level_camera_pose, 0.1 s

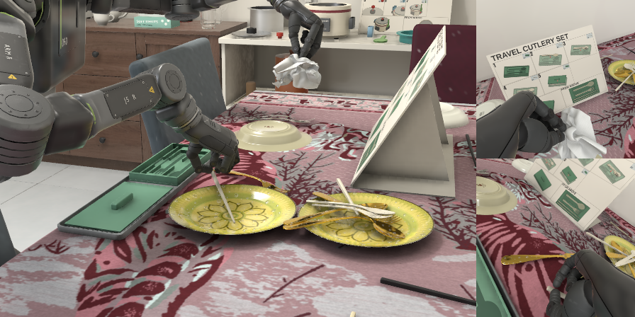R -49 418 1140, -6 97 22, 99 2 17, 0, tips 17 36 106, 19 54 108, 7 45 63, -10 42 56, -22 42 51. L 144 243 1452, -14 90 -40, -94 0 33, 0, tips 15 -41 125, 24 -50 126, 3 -46 125, -10 -43 56, -22 -42 51. Base. Camera 1197, 0 32 95, 100 1 0
R488604535494597522599502517000t500500500i500500500m500500500r500500500l500500500 L536561613486590460406500533000t500500500i500500500m500500500r500500500l500500500 B500500500

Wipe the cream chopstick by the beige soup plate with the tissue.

R488604535494597522599502517006t500493501i499509500m500499505r500499502l500498504 Lt503480492i497509497m502507496l501500499
